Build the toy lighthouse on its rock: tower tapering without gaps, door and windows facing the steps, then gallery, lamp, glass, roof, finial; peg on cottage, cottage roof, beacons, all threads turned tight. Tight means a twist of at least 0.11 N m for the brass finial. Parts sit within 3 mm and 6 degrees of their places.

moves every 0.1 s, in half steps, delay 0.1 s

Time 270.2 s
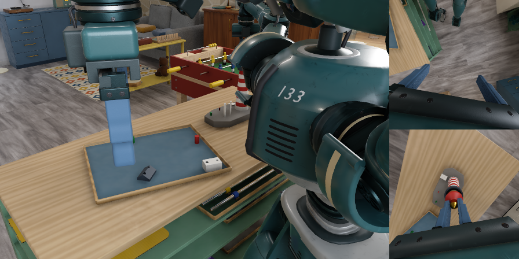C527 R550591595500600500599500488017e562549522 L479547336499600500520500402110e536506289

R498500500500580500500
R500500500500554500500
hold
hold
hold
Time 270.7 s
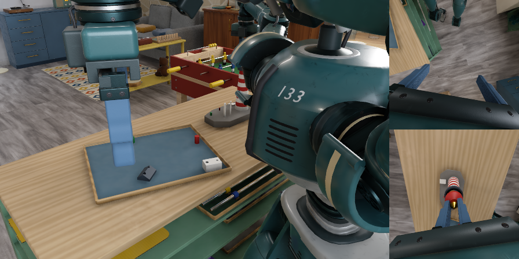C527 R550591595500600500586500449017e562549522 L479547336499600500520500402110e536506289

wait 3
R500500500500536500500e500492498
R500500500502572498500
R500500500502590498500
R500500500500592500500
R500500500500592500500
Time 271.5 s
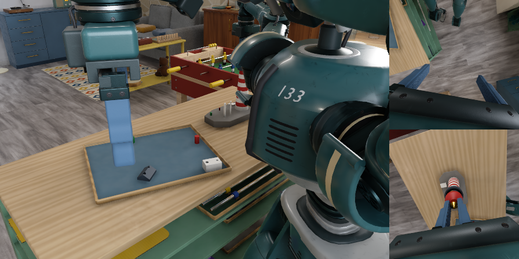C527 R550591595500600501559500419017e563548522 L479547336499600500520500402110e536506289

R500500500500592498500
R500500500500592498500
R500500500500586500500
R500500500500556500500
hold
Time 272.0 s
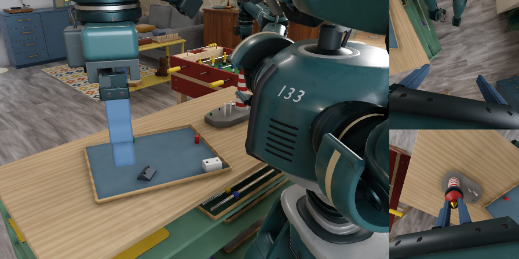C527 R550591595500600500482500402018e562549522 L479547336499600500520500402110e536506289

R500500500500504500500
hold
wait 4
R500500500500500500510
hold
hold
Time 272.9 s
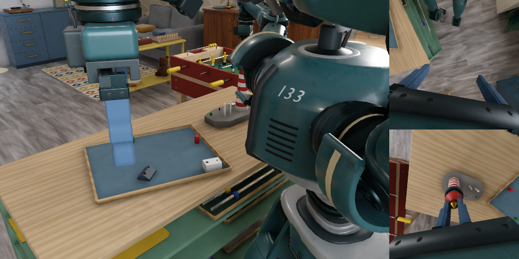C527 R550591595500600500473500404020e562549522 L479547336499600500520500402110e536506289

hold
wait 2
R500480500
R498460500
R498452500
R498460500
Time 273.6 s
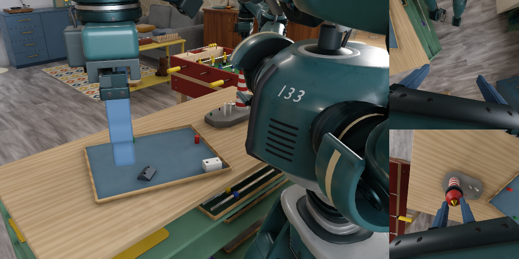C527 R550587595500600500473500404027e560547522 L479547336499600500520500402110e536506289

R500476500
hold
hold
hold
B497498496
B489492483
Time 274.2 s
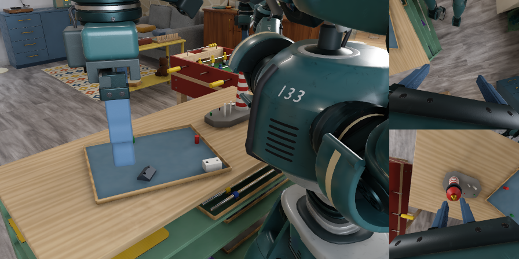C527 R550581595500600500473500404027e557543523 L479547336499600500520500402110e536506289

B478484466
B468476451
B462472443
B460472441
B463475445
